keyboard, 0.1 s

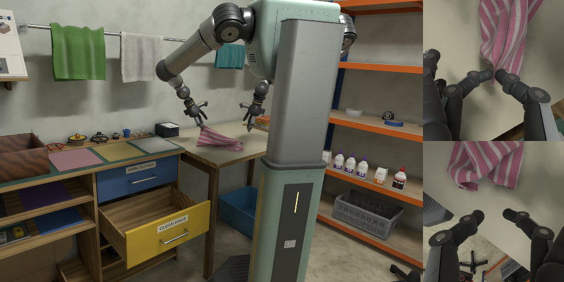R 248 398 1633, -20 98 8, 0 -9 100, 26, tips 0 -22 145, 23 102 129, 0 21 147, -23 102 129. L -32 400 1629, 48 84 26, 0 30 -95, 1, tips 0 11 144, 23 -78 145, 0 -8 145, -23 -78 145. Base. Camera 1286, 2 29 96, 100 -6 0

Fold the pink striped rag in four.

L> a4 r3 x1
